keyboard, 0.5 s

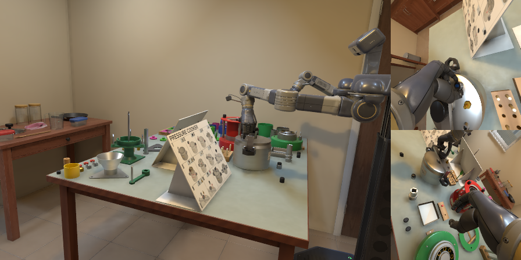R 601 203 1694, 0 100 0, -95 0 -32, 25, tips 15 27 124, 23 67 126, 6 67 125, -10 40 66, -21 39 59. L 268 312 1380, 0 97 26, -2 -26 97, 16, tips 15 -25 124, 15 -68 125, 7 -43 74, -10 -40 66, -22 -39 60. Base. Camera 493, 1 21 98, 100 -4 0

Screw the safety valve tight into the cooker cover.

L> r1 e1 x6 thumb -1 -3 -1 index 0 6 0
